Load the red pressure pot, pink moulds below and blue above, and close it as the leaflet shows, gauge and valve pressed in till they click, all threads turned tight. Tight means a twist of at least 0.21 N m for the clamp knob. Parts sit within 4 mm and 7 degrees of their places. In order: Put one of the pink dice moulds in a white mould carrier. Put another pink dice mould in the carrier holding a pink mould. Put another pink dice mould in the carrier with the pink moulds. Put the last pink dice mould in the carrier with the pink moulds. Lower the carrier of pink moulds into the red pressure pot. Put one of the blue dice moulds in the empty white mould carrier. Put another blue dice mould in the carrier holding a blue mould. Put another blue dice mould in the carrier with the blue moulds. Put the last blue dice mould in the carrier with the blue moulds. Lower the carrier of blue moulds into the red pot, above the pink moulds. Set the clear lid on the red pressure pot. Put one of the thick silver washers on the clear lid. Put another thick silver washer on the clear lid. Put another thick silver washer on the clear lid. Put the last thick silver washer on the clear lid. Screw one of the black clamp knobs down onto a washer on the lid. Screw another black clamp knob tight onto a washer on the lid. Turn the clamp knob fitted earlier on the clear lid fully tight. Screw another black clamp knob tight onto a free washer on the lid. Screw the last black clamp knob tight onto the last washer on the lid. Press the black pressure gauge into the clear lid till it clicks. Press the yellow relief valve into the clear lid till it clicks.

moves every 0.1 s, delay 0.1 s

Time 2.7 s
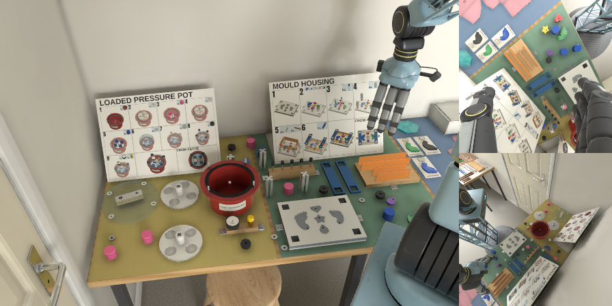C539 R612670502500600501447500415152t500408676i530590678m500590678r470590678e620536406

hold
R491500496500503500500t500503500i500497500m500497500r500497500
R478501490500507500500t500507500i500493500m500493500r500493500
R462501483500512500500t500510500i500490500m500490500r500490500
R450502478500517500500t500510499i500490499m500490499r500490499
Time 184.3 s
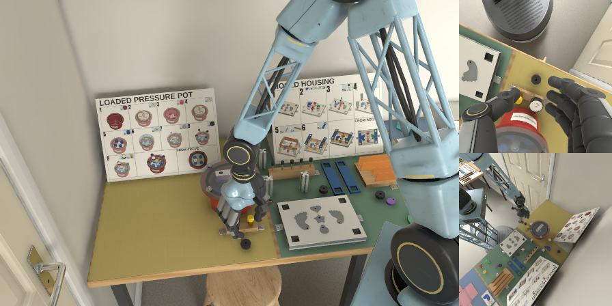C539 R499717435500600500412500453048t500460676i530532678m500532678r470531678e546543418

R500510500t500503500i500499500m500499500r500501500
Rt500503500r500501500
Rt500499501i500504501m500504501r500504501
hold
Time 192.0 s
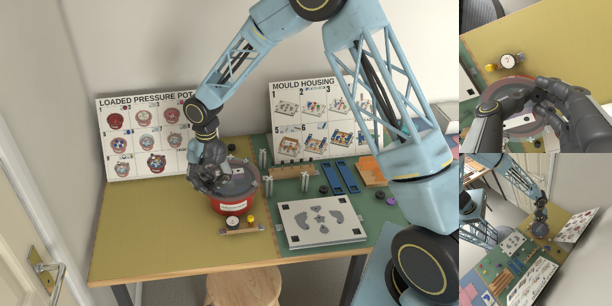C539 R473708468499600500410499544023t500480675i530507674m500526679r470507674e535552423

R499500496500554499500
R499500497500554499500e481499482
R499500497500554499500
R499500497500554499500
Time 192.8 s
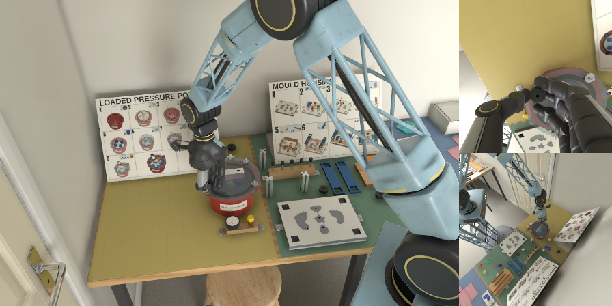C539 R472708467499600500544500590023t500480675i530506674m500526679r470506674e519552407

R499500499499554500500
R500500500499554500500t500519493m500474492
R500500500499553500500
R500500500500553500500e483507484
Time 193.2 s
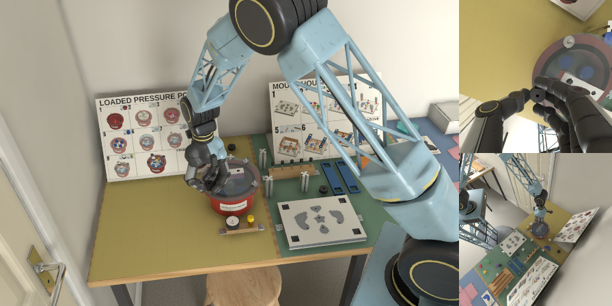C539 R471708467500600500591500541023t500479675i530506674m500526679r470506674e513554401

R500500500500552500500
R501500500500542500500t500517493i500501500m500478493r500501500
R501500499500523500500t500515494i500502501m500480494r500502501
Rt500514494i500503501
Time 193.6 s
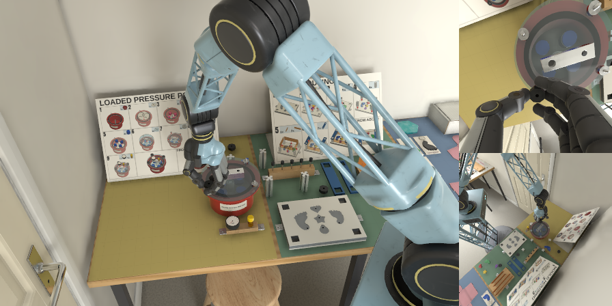C539 R471708468500600500596500472023t500479676i530506674m500525679r470506674e506556395

Rt500514495m500478493r500502501
Rt500514495m500479493
Rt500508497m500488497
Rt500501500i500499500m500499500r500499500
R501499499499498500500t500500499m500501500r500500499
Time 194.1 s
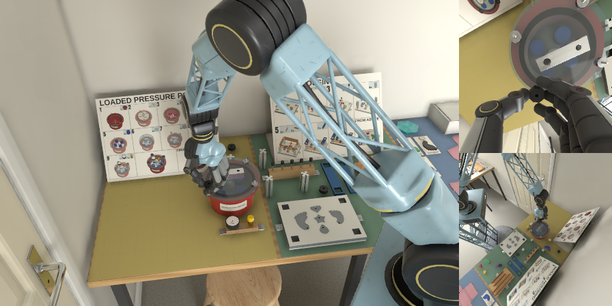C539 R471708468500600500594500465024t500477676i530509675m500525680r470508675e505557394

R501497500499496500500t500500499i500501500m500501500r500501500
R501493500500486500500t500500499m500501500
R501487499500467500500i500502500m500501500r500502501
R500486499500452500500t500497500i500505500m500504499r500505500
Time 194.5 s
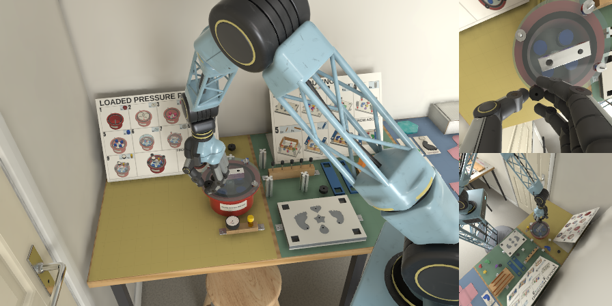C539 R471705467500600500599500488028t500475676i530510675m500527680r470509675e508554395

R500491499500447500500t500493500i500514502m500506499r500515502
R500497499499447500500t500491500i500518503m500507499r500518503
R501500498499447500500t500494500i500515502m500504499r500515502
R502500499499447500500i500509501m500500499r500509501
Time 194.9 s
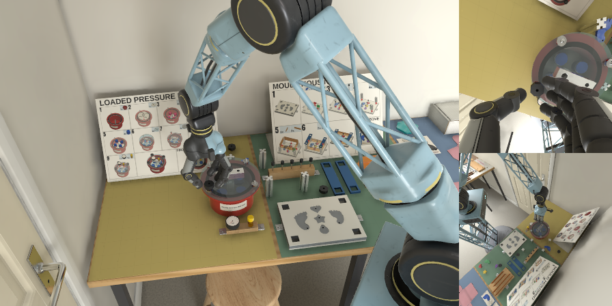C539 R471703467500600500585500553040t500469676i530524677m500533679r470523677e515551399

R501500499500448501500m500498500
R501500500500448501500i500502501m500498500r500503501
R502500500499448500500m500498500e520497520
R502500500499448500500
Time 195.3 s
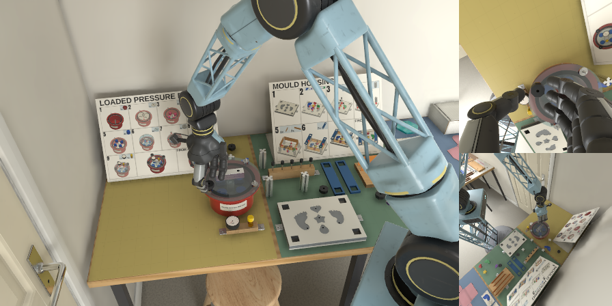C539 R472703467500600500524500597041t500467676i530530678m500532678r470530678e522549406

R501500500499448500500
R501500500500447500500
R501500500500447500500
R502500501499448500500
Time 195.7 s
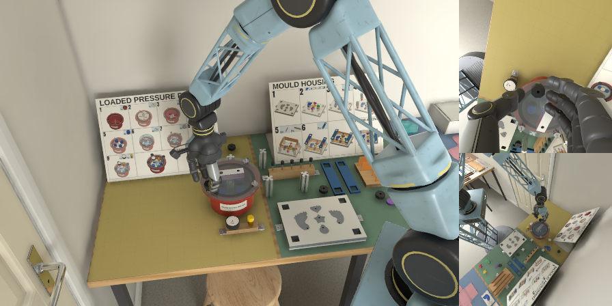C539 R472703467500600501450500587040t500467676i530530678m500531678r470531678e530549414

R502500501499448500500
R501500502499448500500
R500500501499448500500
R500500502499448501500e520506521
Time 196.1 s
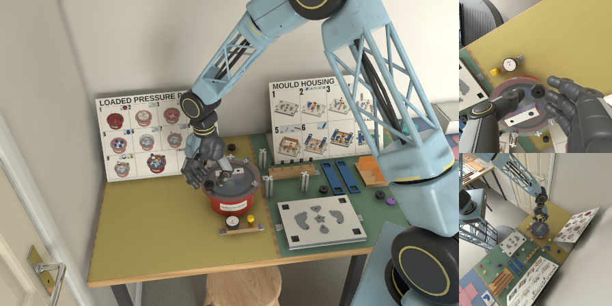C539 R473703467500600500402500519040t500467676i530530678m500531678r470531678e539550423

R500500502500447501500
R500500501500447500500
R499500500500448500500
R499500501499449500500
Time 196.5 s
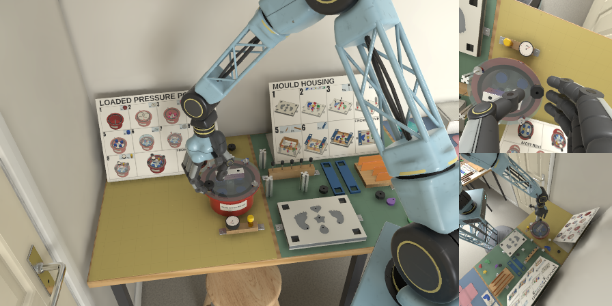C539 R473703468500600500412500453040t500467676i530530678m500531678r470531678e545552429

R500500502499449500500e519511523
R499501501500450500500
R498501500500450500500
R499501499499450500500
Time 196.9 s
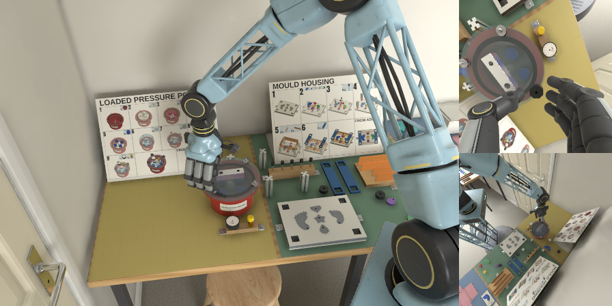C539 R472703468500600500466500406040t500467676i530530678m500531678r470531678e552556437

R499506500499449500500
R500513500500449500500
R499512500500463501500
R499506500500484501500
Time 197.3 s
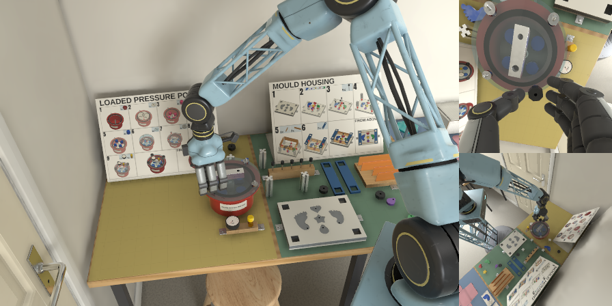C539 R472707468500600500538500407040t500467676i530530678m500531678r470531678e558562445

R500501500500497500500
hold
Rt500501500i500499500m500499500r500499500
R500501500500499500500t500505500i500495500m500495500r500495500
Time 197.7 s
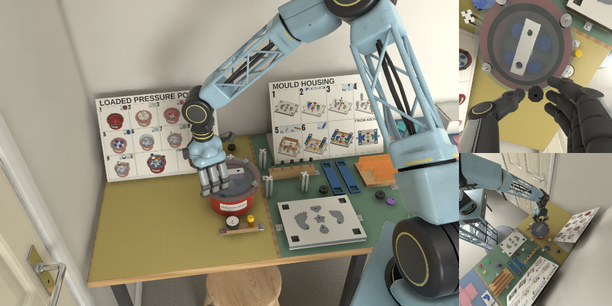C539 R471707468500600500544500410040t500467676i530530678m500531678r470531678e558564447

R499503500500496500500t500508500i500492500m500492500r500492500
R499504500t500511500i500489500m500490500r500489500
R500502501500502500500t500507500i500494500m500494500r500494500
R500500501500517500500t500506500i500494500m500500499r500494500e497498497
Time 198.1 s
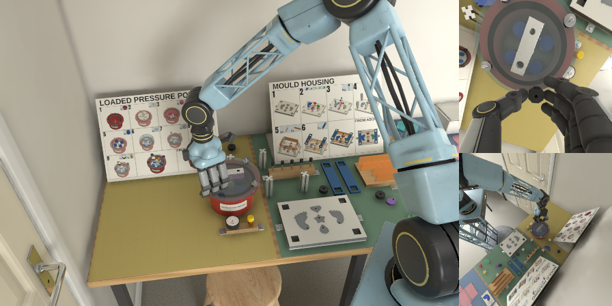C539 R471708468500600500546500411026t500475676i530520678m500525679r470521678e558565448

R501501500500534500500t500506498i500497499m500495498r500497499
R501501500500546500500t500514494i500493497m500489496r500493497
R501500499500549500500t500522490i500490495m500484495r500490495
R502500499500550500500t500523490i500491496m500484495r500491496
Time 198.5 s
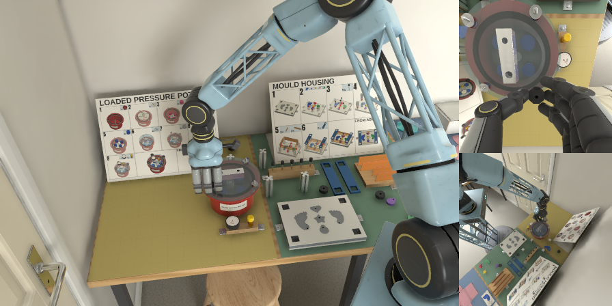C539 R472709469500600500489500401024t500478676i530513676m500525678r470514676e553561443

R502499498501551500500i500494498m500483495r500494498
R501499497501551499500m500481495
R501499497500551499500
R500499497500552500500
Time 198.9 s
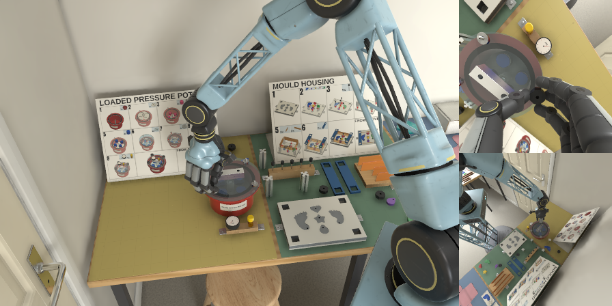C539 R472709469500600500425500434023t500480675i530508674m500526678r470508674e546557435

R500499496501552500500m500480494
R499499496501553499500
R499499496500553499500e482494481
R499499497500553499500e483495482
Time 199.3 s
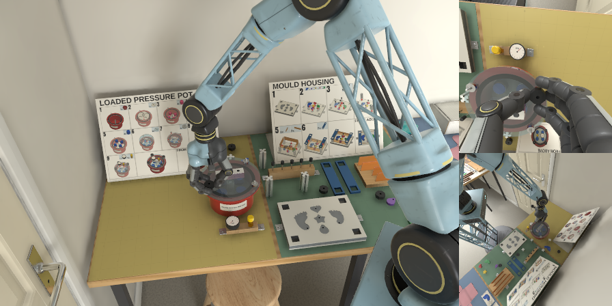C539 R473709468500600500400500496023t500480675i530508674m500527679r470508674e540554429

R498499497500552499500
R498499497501553499500
R497499497501553499500i500499500m500478493r500499500
R497499498500553499500
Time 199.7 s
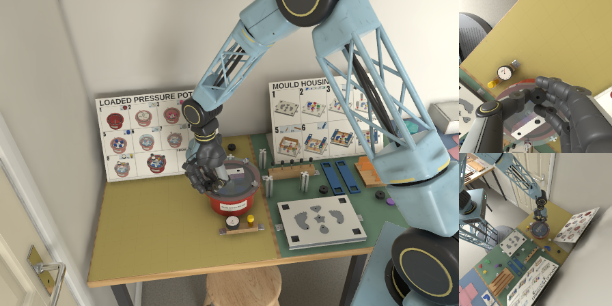C539 R472709467500600500425500566023t500480675i530508674m500527679r470508674e533552421

R497499499500552500500
R497499499500552500500
R498499499500553500500
R498499500500553499500
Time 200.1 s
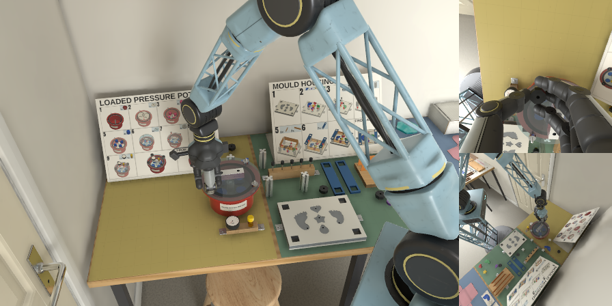C539 R472709467499600500502500600023t500480675i530507674m500527679r470507674e523552411

R498499500500553499500
R498499500500553500500
R499498501500553500500
R499498501500553500500e485504485
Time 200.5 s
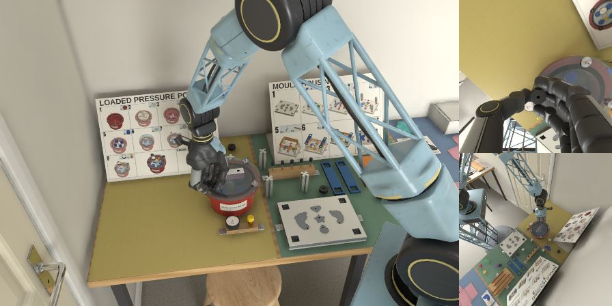C539 R471709467500600500564500577023t500481675i530507674m500527679r470507674e516553405

R500499501500552500500
R500498501500552500500
R501498501500553500500
R501499501500553500500
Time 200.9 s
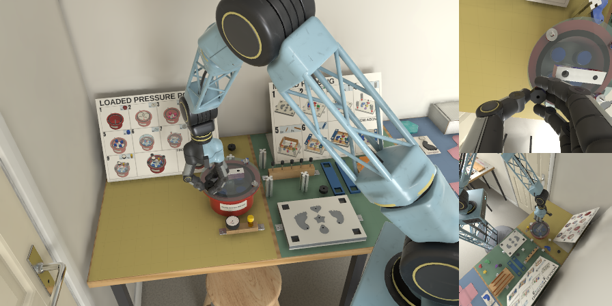C539 R470709468500600500600500501023t500481675i530507674m500527679r470507674e507556396

R501498500500539501500
R501498499500519501500
hold
R501499499500500500500
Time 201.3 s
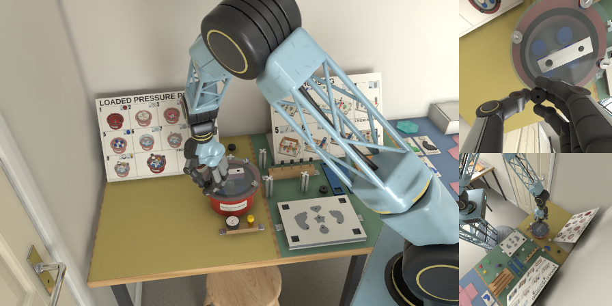C539 R471709468500600500594500465023t500480675i530507674m500527679r470507674e503558393

Rt500519492i500499500r500499500
Rt500509497m500489498
R501498498500498500500t500499500i500501500m500499500r500501500
R501497498500497500500m500501500
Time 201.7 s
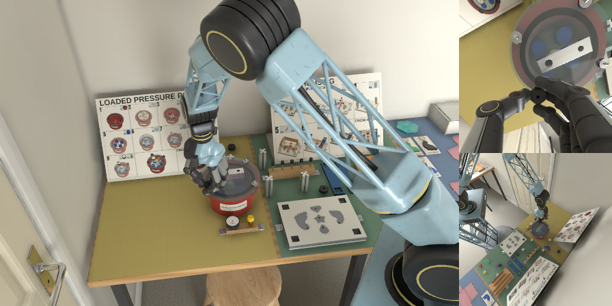C539 R471709468500600500594500466024t500480676i530506674m500527679r470506674e503558393

R501495499500497500500t500500499i500502500r500502500
R501491499500489500500t500500499i500502500m500501499r500502500
R501485499500476500500t500500499i500502500m500501499r500502500
R501486499499463501500t500496500i500507501m500505500r500507501
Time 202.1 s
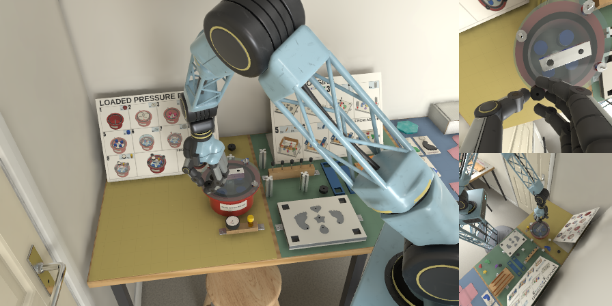C539 R471706468500600500597500477028t500478675i530508674m500529679r470509674e504557393

R501493499499454500500t500491500i500516503m500507500r500516503
R500499499500449500500t500490501i500518504r500518504
R500501498500447500500i500515503m500503500r500514503
R501500499500447500500m500500499r500508502
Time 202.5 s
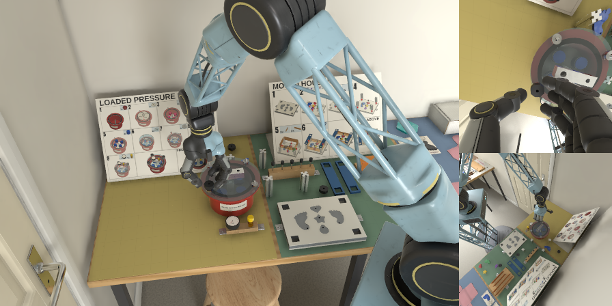C539 R471704467500600500590500543041t500470676i530524677m500535679r470524677e512552397

R502500500499448500500i500504501m500498500r500504501
R501500499499448500500m500497500
R501500499499448501500i500502500m500497500r500502500
R501499500499447501500i500501500m500497500r500501500
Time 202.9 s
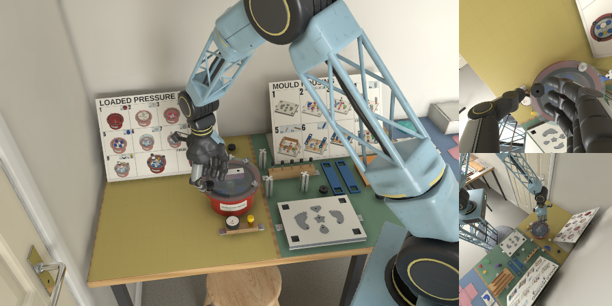C539 R471704467500600500535500594042t500468676i530529678m500533678r470529678e519550404

R502499501500448500500
R502500501500448500500
R501500500499448500500
R501500501499447500500e520501521
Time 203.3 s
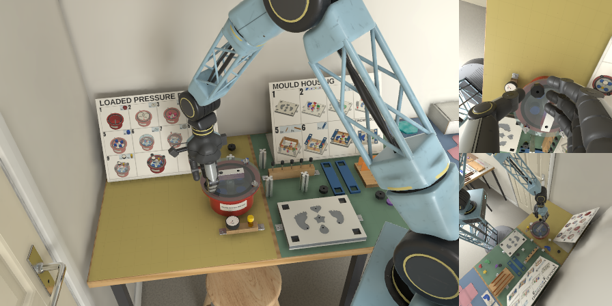C539 R472703467500600500460500592040t500468676i530530678m500531678r470530678e527549411

R501500501499447500500
R501500501499448500500
R501500501500448501500
R500500501500448501500
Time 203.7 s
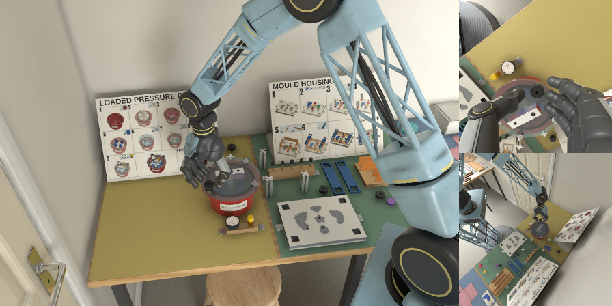C539 R472703467500600500404500529040t500468676i530530678m500531678r470530678e536550421

R501500501499448500500
R500500501499448500500
R500501502500447500500
R500500501500447500500
